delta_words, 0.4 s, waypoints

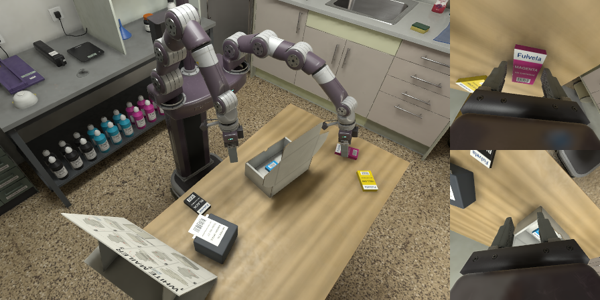R 20 818 717, 12 98 -14, -6 15 99, 49. L 524 962 873, 25 96 -11, 41 0 91, 72. Base. Camera 993, -1 74 67, 100 1 0

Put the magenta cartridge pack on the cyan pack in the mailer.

R right 0 L right 2 down 11 near 1 tipaway 0 close 7 B500500500
